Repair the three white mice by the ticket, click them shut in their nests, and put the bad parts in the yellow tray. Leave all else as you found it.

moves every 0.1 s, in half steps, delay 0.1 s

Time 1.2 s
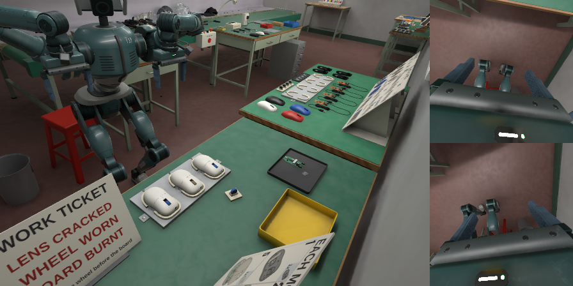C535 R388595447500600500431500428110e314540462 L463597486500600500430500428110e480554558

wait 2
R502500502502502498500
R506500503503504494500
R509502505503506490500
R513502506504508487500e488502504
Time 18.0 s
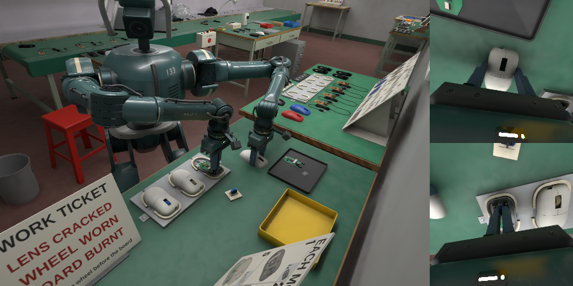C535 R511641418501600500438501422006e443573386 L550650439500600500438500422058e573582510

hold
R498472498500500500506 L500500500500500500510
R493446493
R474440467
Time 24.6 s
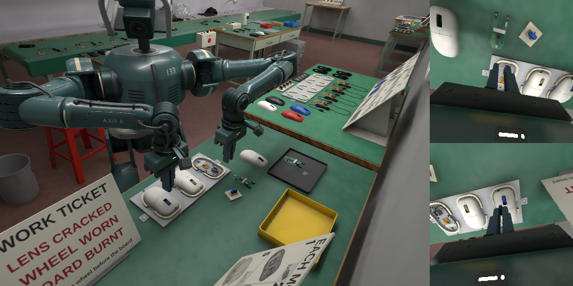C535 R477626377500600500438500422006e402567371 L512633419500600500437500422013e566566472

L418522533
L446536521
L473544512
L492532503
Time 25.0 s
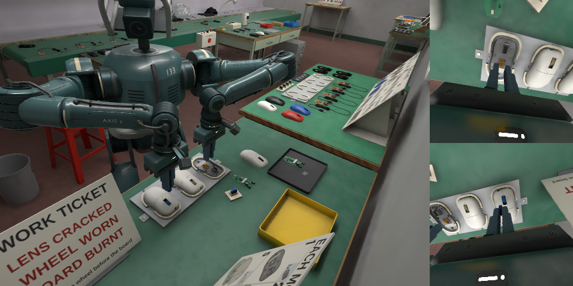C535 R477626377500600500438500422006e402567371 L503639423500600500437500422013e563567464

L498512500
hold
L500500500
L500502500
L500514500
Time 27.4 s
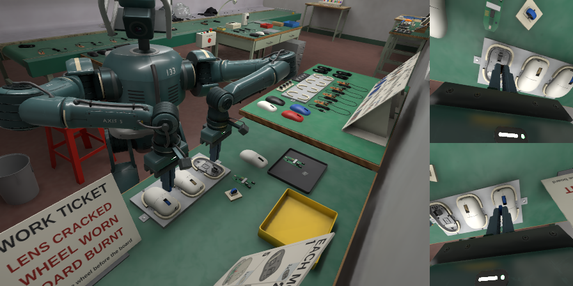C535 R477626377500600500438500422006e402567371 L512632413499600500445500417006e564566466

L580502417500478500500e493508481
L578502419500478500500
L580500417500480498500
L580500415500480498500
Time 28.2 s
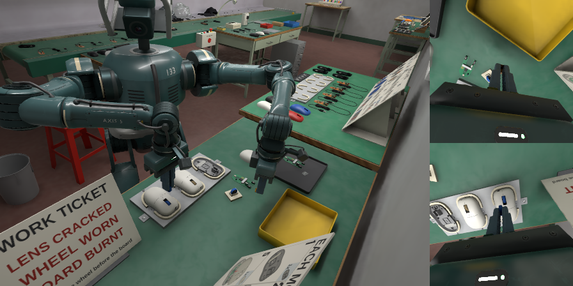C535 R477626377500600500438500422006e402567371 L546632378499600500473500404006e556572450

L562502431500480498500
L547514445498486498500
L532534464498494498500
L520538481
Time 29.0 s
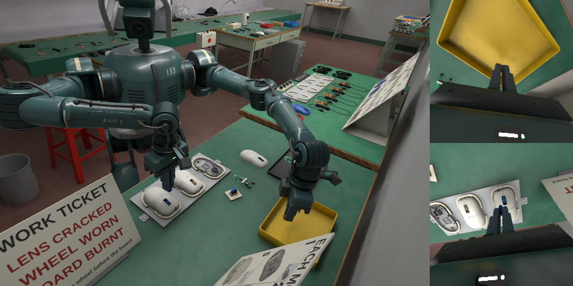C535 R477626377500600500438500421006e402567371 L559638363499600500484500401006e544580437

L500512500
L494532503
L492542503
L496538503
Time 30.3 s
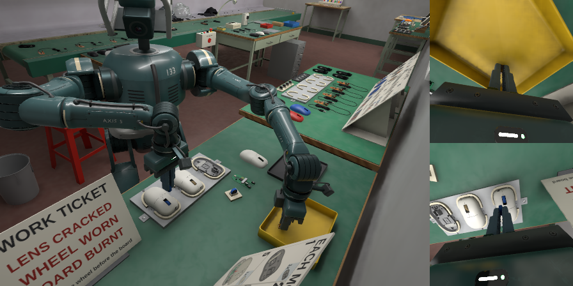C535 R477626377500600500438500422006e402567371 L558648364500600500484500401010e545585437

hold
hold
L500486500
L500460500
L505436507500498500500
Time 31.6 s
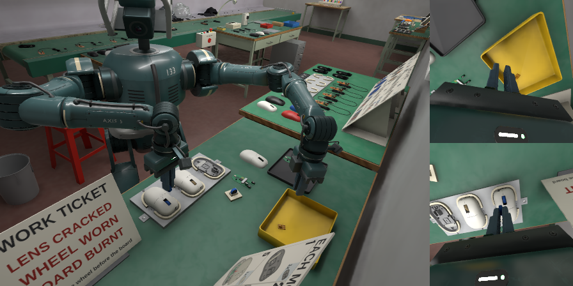C535 R477627377500600500438500421006e402568371 L573632387500600499516499401012e565572465

L556500591502466502500e531496585
L554502592500466500500e528500587
L554500590500466500500
L554500590502466502500
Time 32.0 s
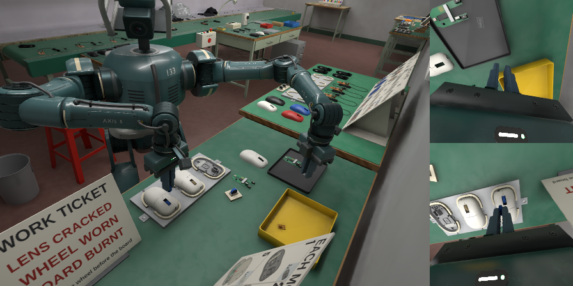C535 R477627377500600500438500422006e402568371 L585632407500600499540499408012e571572483

L554502588502466502500
L544514573500472500500
L529536551500482500500
L516548526502492500500
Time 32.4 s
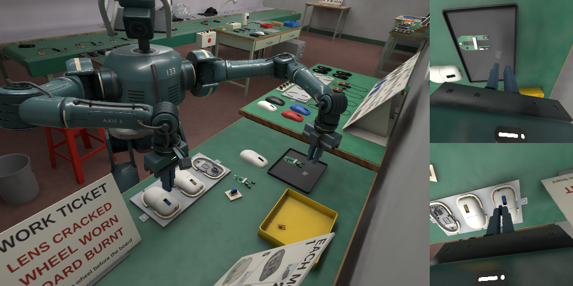C535 R477626377500600500438500421006e402568371 L595634423500600499559500419012e573576496

L507544509
L502528502
L500518500
L500512500
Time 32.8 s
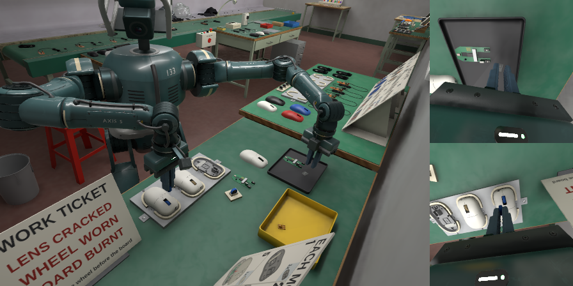C535 R477626377500600500438500422006e402568371 L596642426500600500561500421012e574578497

hold
hold
hold
L489514493
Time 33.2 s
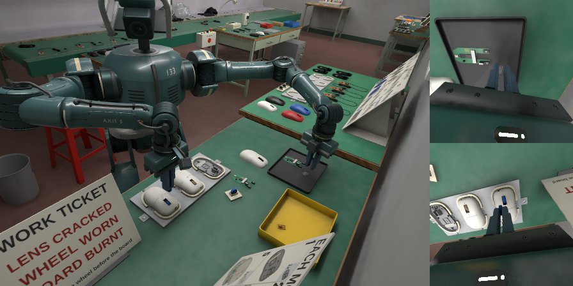C535 R477626377500600500438500422006e402568371 L596643426500600500561500421012e574578497

L480530486
L485532490
L494524497
L498512500
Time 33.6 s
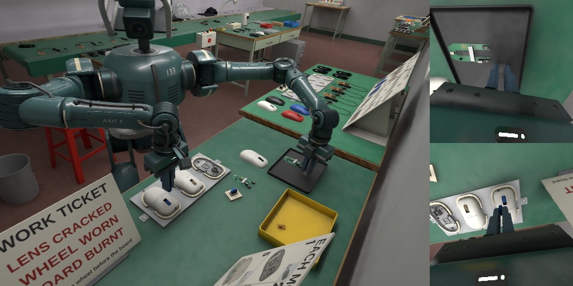C535 R477626377500600500438500421006e402568371 L593649424500600500561500421012e574580495

hold
hold
L500504500500500500494
hold
hold
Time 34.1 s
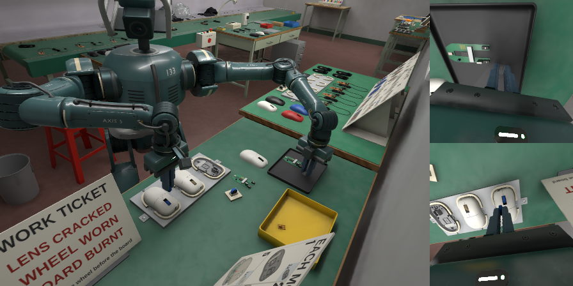C535 R477626377500600500438500421006e402568371 L593649424500600500561500421007e574580495

hold
hold
L500504500500500500497
hold
L500504500500500500506
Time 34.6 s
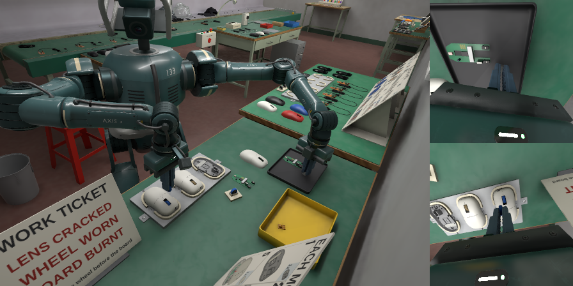C535 R477626377500600500438500422006e402568371 L593649424500600500561500421006e574580495

hold
hold
hold
hold
L500478500
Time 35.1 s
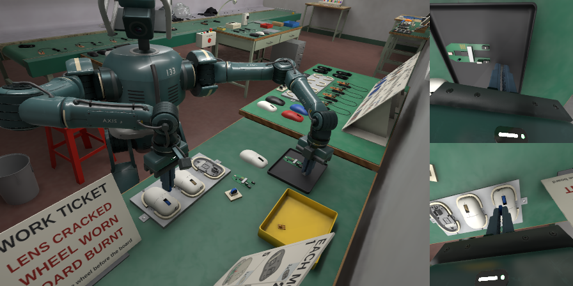C535 R477626377500600500438500422006e402568371 L593649424500600500561500421006e574580495

L498448500e497478508
L484422500500502500500
L468420500500506500500
L454444500500518500500
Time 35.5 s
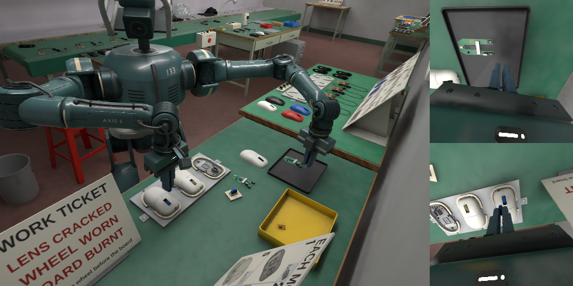C535 R477626377500600500438500422006e402567371 L589634424501600499558499419006e573575497

L441478500500532502500
L425496500500538502500
L415500497500538500500
L409500498500538500500
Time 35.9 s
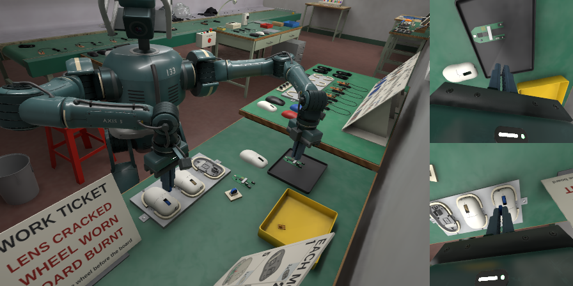C535 R477626377500600500438500422006e402567371 L573632424501600499534499406006e573574499

L407500498500538502500e497486492
L407500500500538502500e496484488
L407500498500538500500e497488480
L409500498500538500500
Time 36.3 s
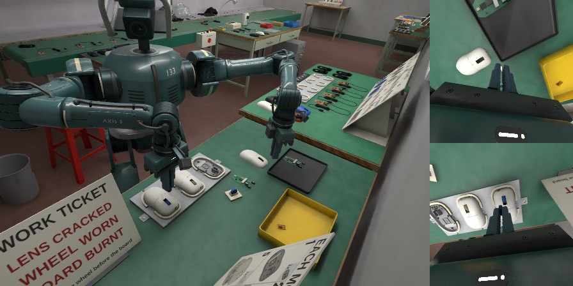C535 R477626377500600500438500422006e402568371 L553632424501600500507500400006e573572497

L409500500500538502500
L409500500500538502500
L409500500500538500500
L409500498500538500500
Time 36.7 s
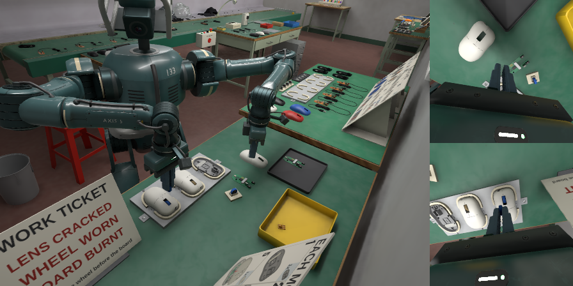C535 R477626377500600500438500422006e402567371 L536632424500600499482500402006e572570490

L409500498500538502500
L409500498500538502500e482478442
L409500500500538500500
L411500500500538500500
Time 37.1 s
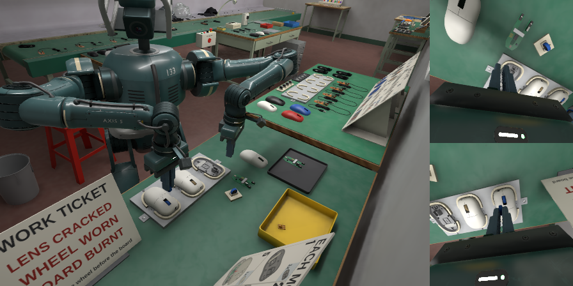C535 R477626377500600500438500421006e402567371 L517632423500600500455500411006e568566477

L417506499500536502500
L435524498500528502500
L458542500500516500500
L480546501500506500500
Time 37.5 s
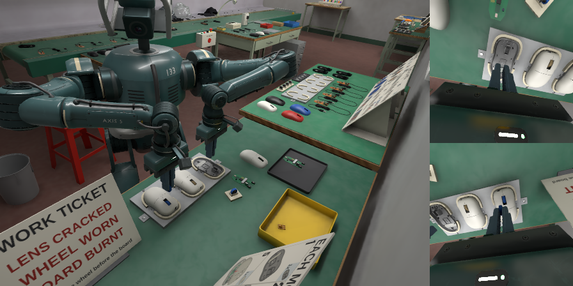C535 R477626377500600500438500422006e402567371 L502638423500600500438500422006e564566465

L494538501e496512486
L500526500
L502516500
hold
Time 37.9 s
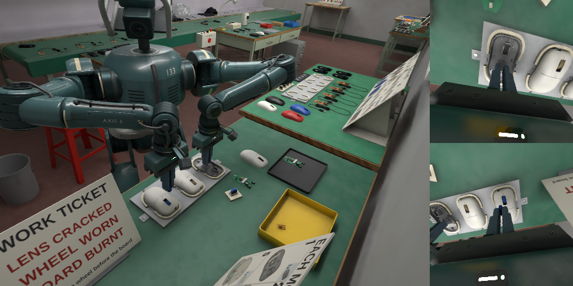C535 R477626377500600500438500421006e402568371 L502643423500600500438500422006e563568463

L500502500
hold
hold
L500508500
L500514498
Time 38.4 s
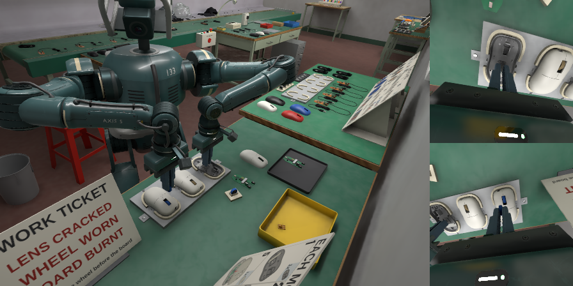C535 R477626377500600500438500422006e402568371 L502644423500600500438500422006e563569463

L502516498
L500514500
hold
L500502500500502500500
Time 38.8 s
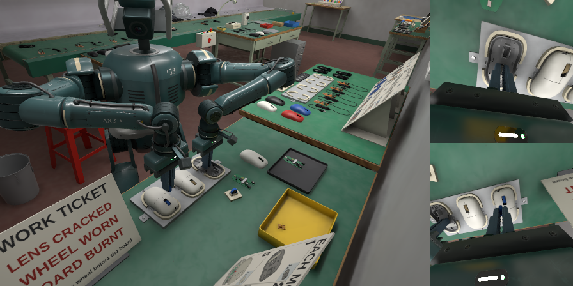C535 R477626377500600500438500422006e402567371 L502646423500600500438500422006e563570462

hold
hold
L500502500500500500510
L500502500500500500506
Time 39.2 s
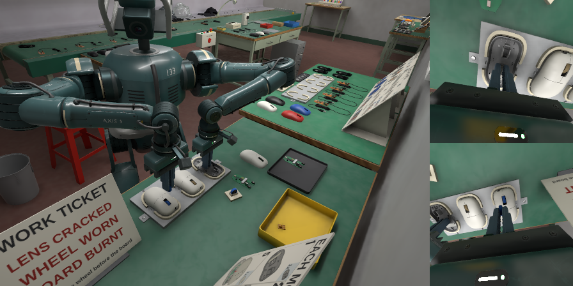C535 R477626377500600500438500422006e402568371 L502646423500600500437500422006e563570462

hold
hold
L500498502
L500474502
L506446497500500500523
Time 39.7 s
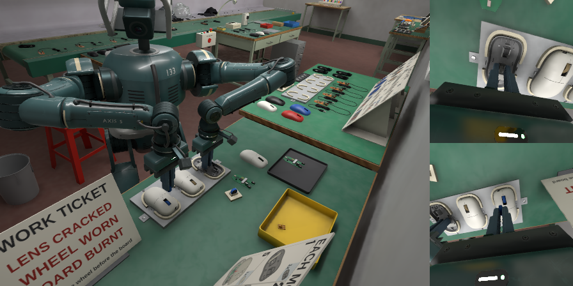C535 R477627377500600500438500422006e402568371 L502644423500600500437500422012e563569463

L529432488
L557438476
L582462465e518494546
L598488459e517506540
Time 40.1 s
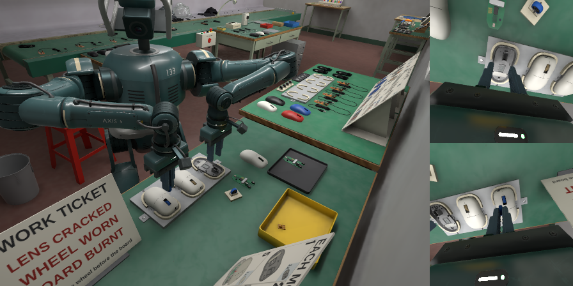C535 R477626377500600500438500421006e402567371 L515632418500600500437500422035e566566471

L607500456e516514532
L603506458e513518522
L582526467e509522511
L557548476e506526499
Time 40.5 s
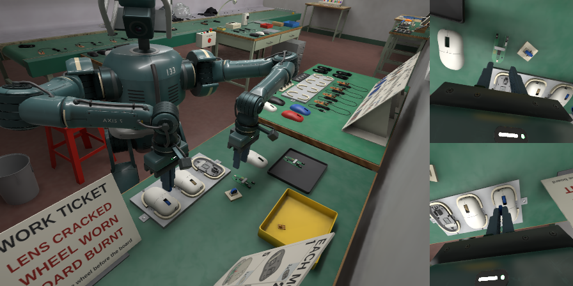C535 R477626377500600500438500422006e402567371 L533634410499600500437500422035e569570476

L528550486e503520496
L509540495
L500526500
L500518500
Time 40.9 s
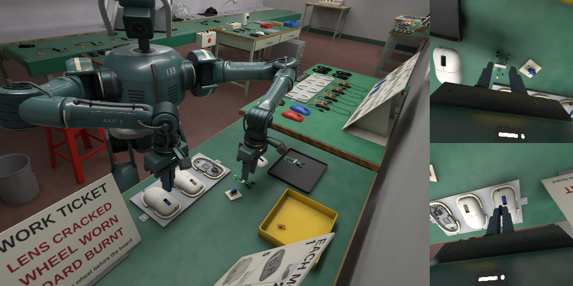C535 R477626377500600500438500422006e402567371 L537643409500600500437500422035e569573475

L500510500
hold
hold
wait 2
L493514505
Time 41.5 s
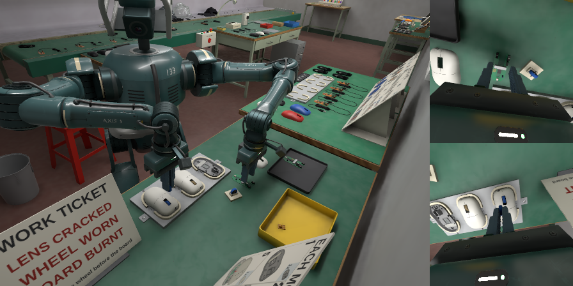C535 R477626377500600500438500422006e402567371 L537644408500600500437500422035e569574475

L487526510
L491528509
L498520502
L500510500
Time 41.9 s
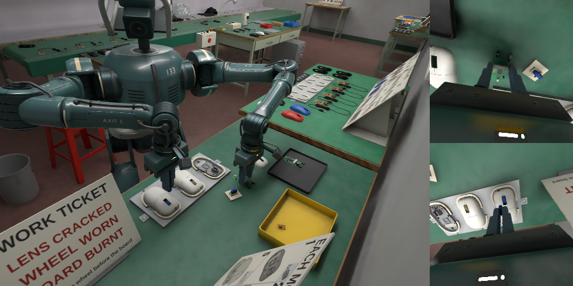C535 R477626377500600500438500421006e402567371 L535649410500600500437500422035e570576475

hold
hold
L500500500500500500483
hold
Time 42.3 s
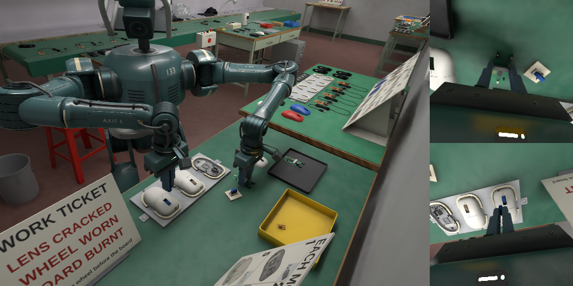C535 R477626377500600500438500421006e402567371 L535649410500600500437500422030e570576474

hold
hold
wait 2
L500474500
L498446500
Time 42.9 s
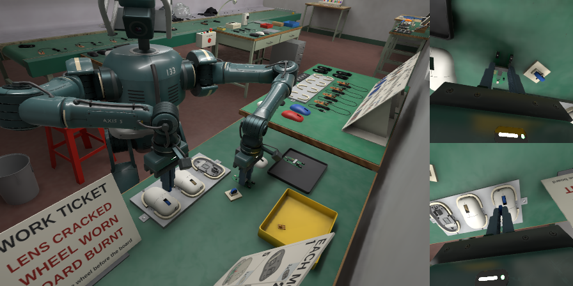C535 R477627377500600500438500422006e402567371 L535648410500600500437500422029e570575475

L486424504
L473420510e493460505
L444444519
L417476529
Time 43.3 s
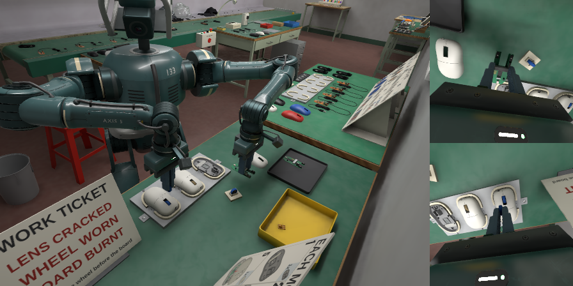C535 R477626377500600500438500422006e402567371 L531634411500600500437500422029e568568476

L403496533
L403502533
L419516529
L440530520
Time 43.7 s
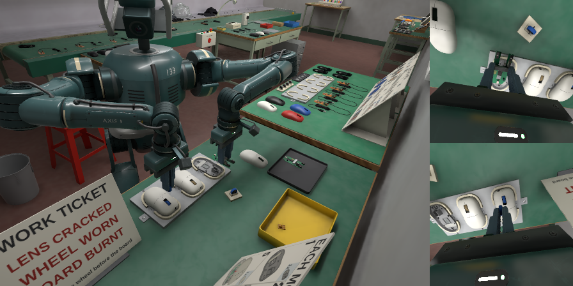C535 R477626377500600500438500422006e402567371 L512633418501600500437500422029e565566469

L469534510
L490530503e497504490
L498522500e499504496
L500514500
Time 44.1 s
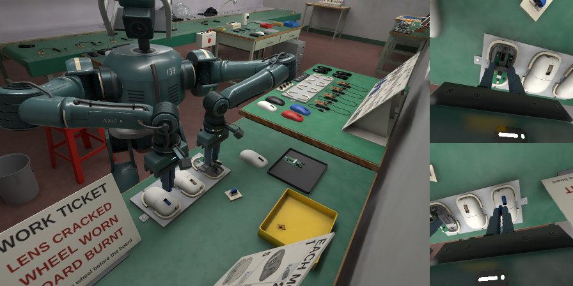C535 R477627377500600500438500421006e402568371 L506639420500600500437500422029e564567465

L500508500
hold
hold
hold
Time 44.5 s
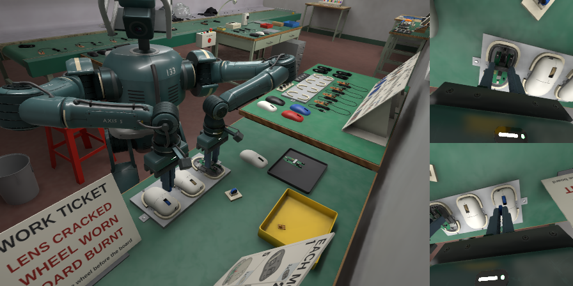C535 R477626377500600500438500422006e402567371 L506641420500600500437500422029e564568465

L502506500
L502514500
L500516500
L500514500
L500512500
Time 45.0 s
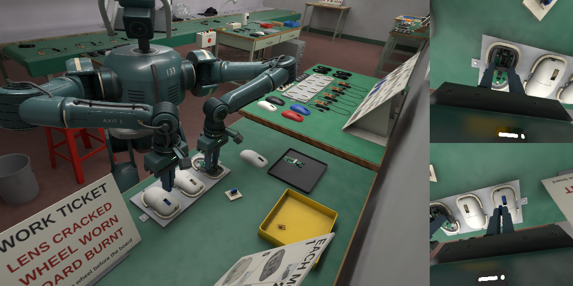C535 R477626377500600500438500422006e402567371 L506644420500600500437500422029e564569464

L500512500
hold
hold
L500510500
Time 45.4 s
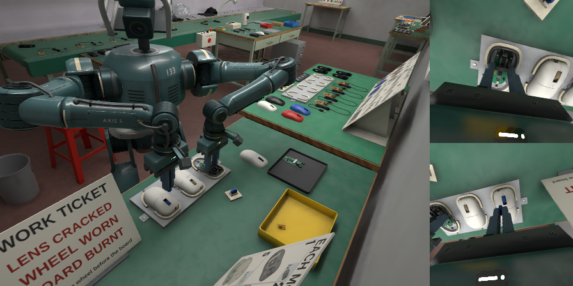C535 R477626377500600500438500422006e402567371 L506645420500600500437500422029e564570464

R500500500 L500514500
L500516500
L500512500
L500504500
L500496500
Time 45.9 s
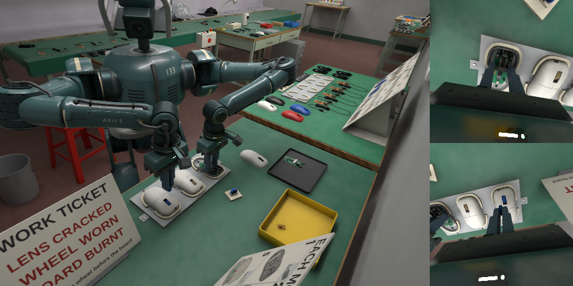C535 R477626377500600500438500421006e402568371 L506645420500600500437500422029e564570464

hold
hold
L500494500
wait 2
L500498500
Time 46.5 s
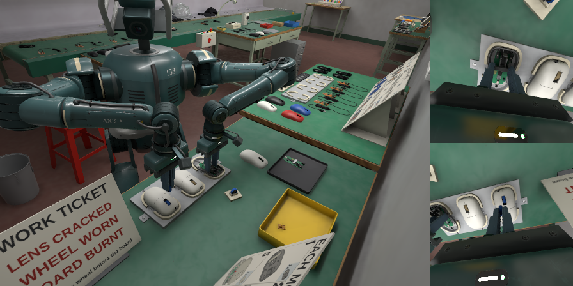C535 R477626377500600500438500422006e402567371 L506645420500600500437500422029e564570464

L500500500500500500510
L502500500500500500504
hold
L500500500
L498496500
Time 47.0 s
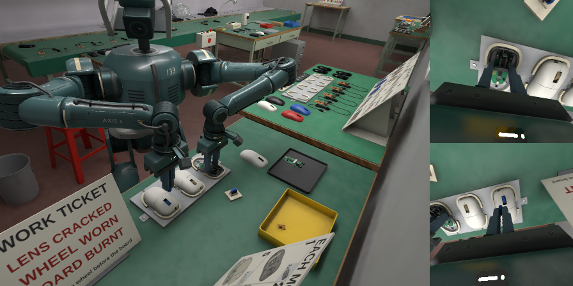C535 R477626377500600500438500422006e402567371 L506645420500600500437500422033e564570464

L500474500
L506448503500500500537
L532438512e512472547
R503500504 L559442522e524482574
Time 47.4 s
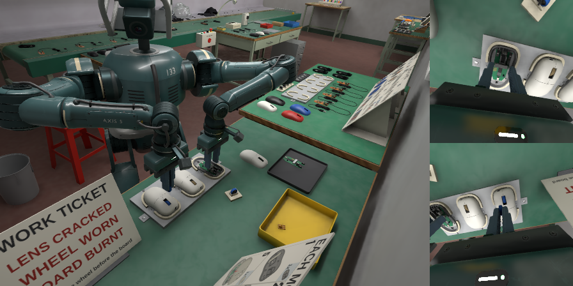C535 R477626377500600500438500422006e402568371 L509636421500600500437500422044e565566469

R519502524 L585460531e533502595
R540502547 L597480536e531518601
R557504569 L604490537e525526602
R567504580 L604490537e517528597
